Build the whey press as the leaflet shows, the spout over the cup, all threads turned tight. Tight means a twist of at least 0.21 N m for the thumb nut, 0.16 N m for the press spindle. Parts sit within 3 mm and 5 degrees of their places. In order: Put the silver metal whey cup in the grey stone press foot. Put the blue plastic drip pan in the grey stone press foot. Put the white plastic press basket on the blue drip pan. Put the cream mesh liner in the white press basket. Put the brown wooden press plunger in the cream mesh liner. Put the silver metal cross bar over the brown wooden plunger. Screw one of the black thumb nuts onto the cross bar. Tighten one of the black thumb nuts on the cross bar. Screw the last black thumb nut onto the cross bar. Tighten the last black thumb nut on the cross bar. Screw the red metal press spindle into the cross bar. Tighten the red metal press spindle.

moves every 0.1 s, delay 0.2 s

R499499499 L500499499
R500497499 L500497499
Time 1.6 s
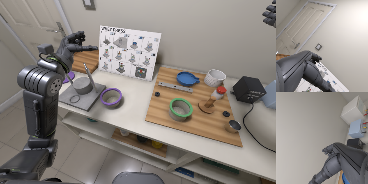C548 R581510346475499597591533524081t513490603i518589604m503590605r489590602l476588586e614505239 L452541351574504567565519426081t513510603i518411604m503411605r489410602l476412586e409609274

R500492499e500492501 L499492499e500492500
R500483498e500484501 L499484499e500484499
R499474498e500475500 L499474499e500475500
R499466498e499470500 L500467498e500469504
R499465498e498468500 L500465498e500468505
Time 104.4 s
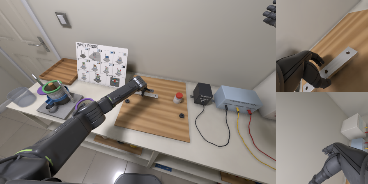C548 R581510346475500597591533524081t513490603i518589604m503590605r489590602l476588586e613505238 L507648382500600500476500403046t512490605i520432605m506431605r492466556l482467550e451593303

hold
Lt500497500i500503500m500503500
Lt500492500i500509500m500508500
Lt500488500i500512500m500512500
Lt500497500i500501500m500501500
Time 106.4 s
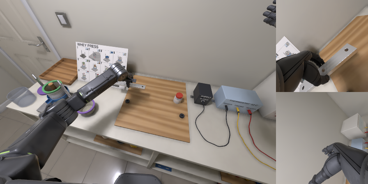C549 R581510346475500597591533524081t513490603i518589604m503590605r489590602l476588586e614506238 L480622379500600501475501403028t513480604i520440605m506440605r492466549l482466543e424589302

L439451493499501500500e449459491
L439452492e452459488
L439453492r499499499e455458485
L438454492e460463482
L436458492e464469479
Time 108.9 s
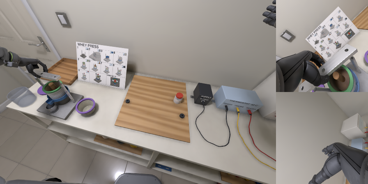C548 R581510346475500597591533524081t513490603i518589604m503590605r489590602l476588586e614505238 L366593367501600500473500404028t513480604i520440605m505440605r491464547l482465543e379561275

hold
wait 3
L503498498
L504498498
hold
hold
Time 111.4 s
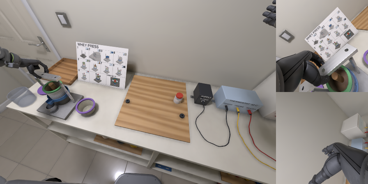C548 R581510346475500597591533524081t513490603i518589604m503590605r489590602l476588586e614505238 L367594367502600500472500404028t513481604i520441605m505441604r491464547l482465543e379561275

hold
L501498499
hold
hold
hold
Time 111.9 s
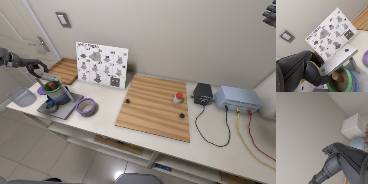C548 R581510346475500597591533524081t513490603i518589604m503590605r489590602l476588586e614505238 L367593367502600499472500404028t513481604i520441605m505441604r491464547l482465543e379561275

L501500499500499501500
L500503500
L500504500
L500504500
L501504499500500501500
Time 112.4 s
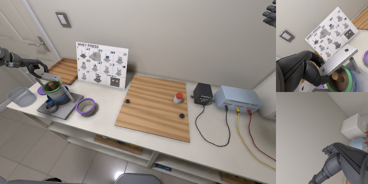C548 R581510346475500597591533524081t513490603i518589604m503590605r489590602l476588586e614505239 L366594367501600499473500404028t513481604i520441605m505441604r491464547l482465543e379561276

L501503499
L501502499
hold
hold
hold
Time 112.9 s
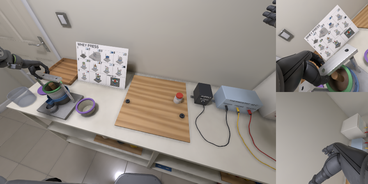C548 R581510346475500597591533524081t513490603i518589604m503590605r489590602l476588586e614505238 L366596367500600499473499404028t513481604i520441605m505441604r491464547l482465543e379562276

L501498498
hold
L501499498t500487497i499506499m500505499
L501503498
L501508498e500501500
L501512498e500502500
L501514499e501503500
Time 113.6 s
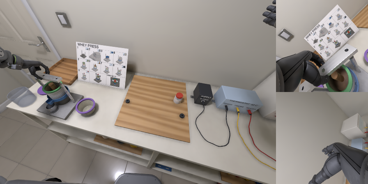C548 R581510346475500597591533524081t513490603i518589604m503590605r489590602l476588586e614505238 L366597367500600499473499404028t512481604i520440605m506440605r491464547l482465543e379562275

L501513499e501503501
L501511499t500491498i499505499m500504499
Lt500497500i500502500m500502500
Lt500501500i500499500m500499500
Lt500501500i500499500m500499500
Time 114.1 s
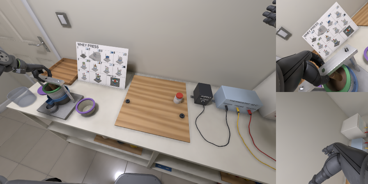C548 R581510346475500597591533524081t513490603i518589604m503590605r489590602l476588586e614505238 L366602367500600499473499404028t512481604i519440605m506440605r491464547l482465543e379563275

Lt500501500i500498500m500498500
Lt500502500i500497500m500497500
Lt500506500i500494500m500494500r500501501l500500501
Lt500507500i500494500m500494500r500500503
Li500495500r500501504l500502504
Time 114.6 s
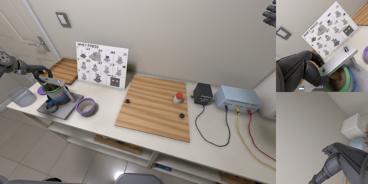C548 R581510346475500597591533524081t513490603i518589604m503590605r489590602l476588586e614505239 L366603367500600499473499404034t512483604i520437605m506437605r491464547l482465543e379563275

Lr500503504l500501503
Lr500502505l501502505
hold
Lr500499503l501501503
Lr500500502
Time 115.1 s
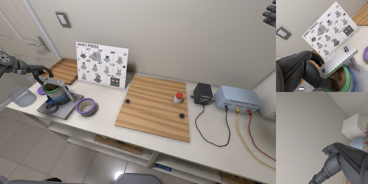C548 R581510346475500597591533524081t513490603i518589604m503590605r489590602l476588586e614505239 L366603367500600499473499404046t512490604i520431605m506432605r491467553l482467548e379563275

L501497499t500497500i500503500m499502500
L501490499t501496500i500502500
L503481498t501491499i500504499m500504499r500500498l500499499
L515474498500501500500t500498500i500501500m500501500r500499500l500499500
L530471498500502500500t500501500r500500501l500500501
L547472498500503500500r500500501
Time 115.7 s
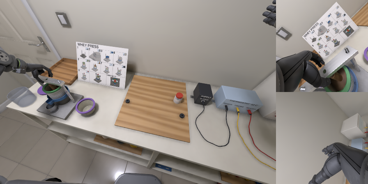C548 R581510346475500597591533524081t513490603i518589604m503590605r489590602l476588586e614505239 L366601367500600499473499404039t513486604i520434605m505434605r491466555l482467550e379562275

L559476498500504500500
L567480498500505500500
L570485498500505499500
L571492498500505499500
L571502498500505499500
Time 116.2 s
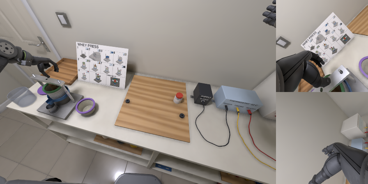C548 R581510346475500597591533524081t513490603i518589604m503590605r489590602l476588586e614505239 L386590368499600499468499405040t513487604i520434605m505434605r491466556l482467550e378561274

L569514498500505499500e507508510
L565526498500505499500
L559537498501505499500
L554545498501505499500
L550551498501504500500
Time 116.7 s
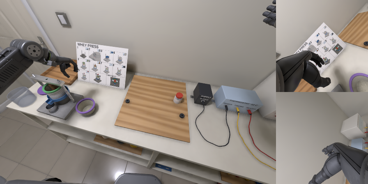C548 R581510346475500597591533524081t513490603i518589604m503590605r489590602l476588586e614505239 L412594368500600499462499407040t513487604i520434605m505434605r491466556l482467550e380564277

L548553498500504500500
L547554497500504500500
L547554497500505499500
L546552498501505500500
L543550498501504500500
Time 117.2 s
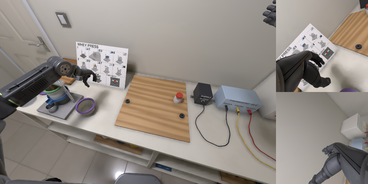C548 R581510346475500597591533524081t513490603i518589604m503590605r489590602l476588586e614505239 L432614368500600499457499410040t513487604i520434605m505434605r491466556l482467550e386573282

L536541498501503500500
L527531498
L516518498
L508509498500501500500
hold
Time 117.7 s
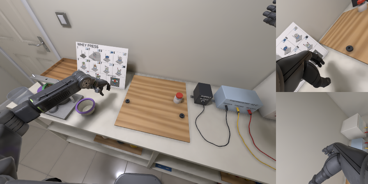C548 R581510346475500597591533524081t513490603i518589604m503590605r489590602l476588586e614505238 L445630367500600500453500412040t513487604i520434605m505434605r491466556l482467550e392581285

hold
hold
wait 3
L498500500
hold
hold
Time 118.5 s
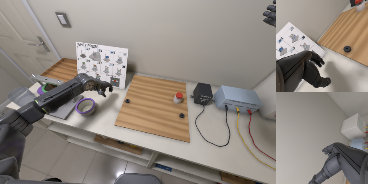C548 R581510346475500597591533524081t513490603i518589604m503590605r489590602l476588586e614505238 L447633367500600500452500412040t513487604i520434605m505434605r491466556l482467550e394582286

hold
hold
B500500499
B498497493
B495493482
B491488468
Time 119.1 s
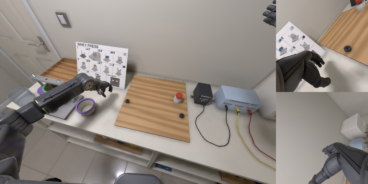C548 R581510346475500597591533524081t513490603i518589604m503590605r489590602l476588586e614505238 L447633368500600500452500412040t513487604i520434605m505434605r491466556l482467550e394582286

B488483455
B485479445
B482476436
B480474429
B479473426
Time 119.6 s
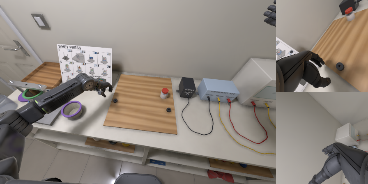C549 R581510345475500597591533524081t513490603i518589604m503590605r489590602l476588586e616506234 L447633367500600500452500412040t513487604i520434605m505434605r491466556l482467550e397582287

B478473425
B479473425
B480474429
B482476435
B484479444
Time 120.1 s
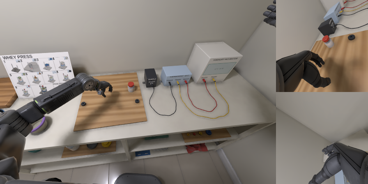C548 R581510345475499597591533524081t513490603i518589604m503590605r489590602l476588586e615505234 L447633368500600500452500412040t513487604i520434605m505434605r491466556l482467550e396582287

B488483455
B491488467
B495493480
hold
hold
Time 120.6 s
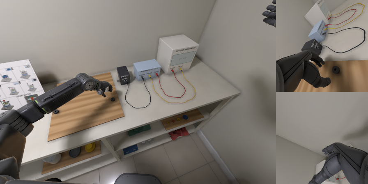C548 R581510346475499597591533524081t513490603i518589604m503590605r489590602l476588586e613505239 L446633368499600500452500412040t513487604i520434605m505434605r491466556l482467550e393582287

hold
hold
hold
L504506498
L505513500500501500500
